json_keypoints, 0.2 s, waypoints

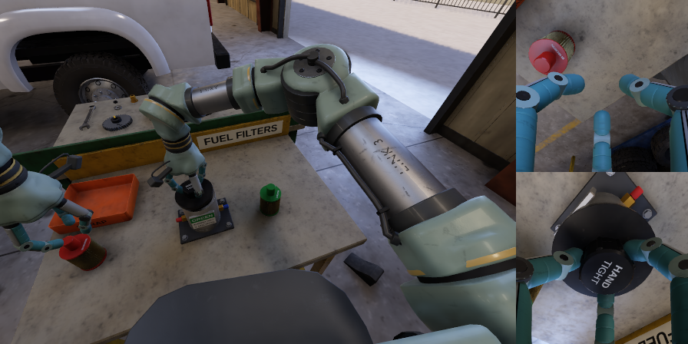R 490 113 170, 0 0 -100, 90 43 0, 40, tips 0 -27 144, 30 13 147, -19 16 144. L 366 345 223, 0 0 -100, 0 -100 0, 38, tips 0 27 147, 24 -14 146, -24 -14 146. Base. Camera 106 -9 609, 69 -10 -72, -15 -99 0
{"right": {"points": [490.3, 113.0, 290.3, 463.1, 99.8, 170.4, 517.4, 125.6, 170.3], "thumb": [0.0, -26.5, 144.4], "index": [30.5, 12.9, 146.5], "middle": [-18.9, 15.7, 143.9]}, "left": {"points": [365.9, 344.9, 342.9, 365.7, 315.5, 223.0, 365.5, 374.0, 222.9], "thumb": [0.0, 27.1, 146.9], "index": [23.6, -13.6, 146.5], "middle": [-23.6, -13.6, 146.5]}, "base": [0.0, 0.0, 0.000]}

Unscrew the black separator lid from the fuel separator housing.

{"right": {"points": [489.7, 113.6, 298.9, 469.0, 103.4, 179.0, 510.1, 123.0, 178.9], "thumb": [0.0, 2.2, 128.7], "index": [-13.6, -10.1, 115.5], "middle": [13.1, -2.3, 121.8]}, "left": {"points": [365.7, 345.0, 342.9, 365.4, 315.6, 223.0, 365.3, 374.2, 222.9], "thumb": [0.0, 27.3, 146.9], "index": [23.8, -13.3, 146.3], "middle": [-23.8, -13.3, 146.3]}, "base": [-0.1, 0.0, 0.000]}
